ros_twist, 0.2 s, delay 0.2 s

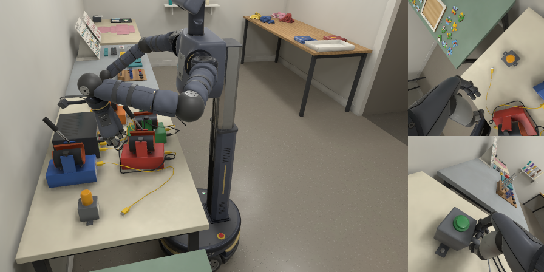R 506 -614 843, 8 0 -100, -3 -100 0, 14, tips 12 31 125, 23 60 125, 7 61 125, -10 43 56, -22 42 51. L 441 372 1132, -24 -63 -74, 14 -78 61, 29, tips 15 -25 124, 23 -68 126, 6 -69 125, -10 -40 66, -22 -39 59. Base. Camera 396 1354 1711, -24 -82 -52, -96 26 4

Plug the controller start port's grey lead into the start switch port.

right_twist: {linear: {x: -0.076, y: -0.003, z: -0.019}, angular: {x: 0.01, y: -0.06, z: -0.37}}
right_gripper: {position: 0.021}
right_thumb: {thumb_x: 0.009, thumb_y: 0.019, thumb_z: 0.000}
right_index: {index_x: 0.001, index_y: -0.013, index_z: 0.005}
right_middle: {middle_x: 0.000, middle_y: -0.009, middle_z: 0.005}
right_ring: {ring_x: 0.000, ring_y: -0.013, ring_z: 0.020}
right_little: {little_x: -0.001, little_y: 0.001, little_z: 0.015}
left_twist: {linear: {x: 0.000, y: 0.000, z: 0.000}, angular: {x: 0.00, y: 0.00, z: 0.00}}
left_gripper: {position: 0.029}
left_thumb: {thumb_x: 0.000, thumb_y: 0.000, thumb_z: 0.000}
left_index: {index_x: 0.000, index_y: 0.000, index_z: 0.000}
left_middle: {middle_x: 0.000, middle_y: 0.000, middle_z: 0.000}
left_ring: {ring_x: 0.000, ring_y: 0.000, ring_z: 0.000}
left_little: {little_x: 0.000, little_y: 0.000, little_z: 0.000}
cmd_vel: {linear: {x: 0.000, y: 0.000}, angular: {z: 0.00}}
